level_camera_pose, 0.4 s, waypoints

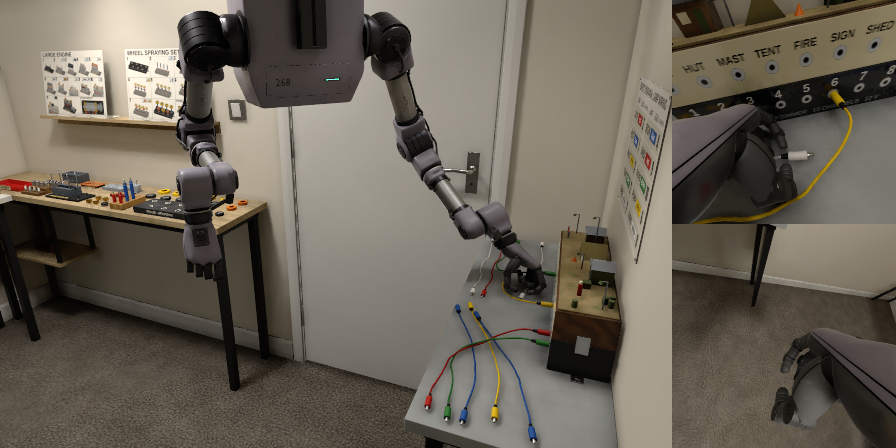R -319 510 1042, -23 87 43, 35 49 -80, 10, tips 15 29 108, 22 64 109, 5 44 74, -11 40 66, -27 38 60. L 481 643 1131, -18 91 -36, -96 -9 26, 11, tips 16 -28 108, 22 -64 109, 5 -44 75, -11 -40 66, -27 -38 60. Base. Camera 646, -1 35 94, 100 3 0
R420627510477587543535549420010t500500500i500500500m500500500r500500500l500500500 L620661533482591464404491526011t500500500i500500500m500500500r500500500l500500500 B500500500

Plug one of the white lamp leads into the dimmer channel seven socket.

L620663533481591464404491527011l500499500
